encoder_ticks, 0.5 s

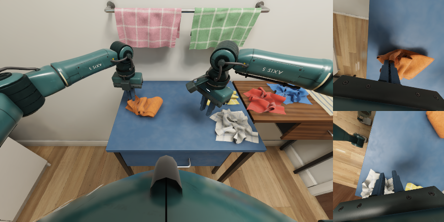R joints 86 40 -88 104 -94 89 -61, 453 -147 288, 1 1 -100, 82 57 2, 20. L joints 79 24 -83 66 -100 89 -141, 572 155 240, -1 1 -100, -5 -100 -1, 3. Torso joints 364. Base. Head 0 48. Camera 108 0 666, 67 0 -74, 0 -100 0
3026,2497,1044,3227,983,3060,1355,20,2949,2320,1099,2797,909,3060,438,3,364,0,0,2048,2047,2595

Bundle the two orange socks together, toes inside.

3025,2497,1044,3227,983,3060,1355,20,2983,2241,1081,2777,897,3109,481,0,364,0,0,2048,2047,2594
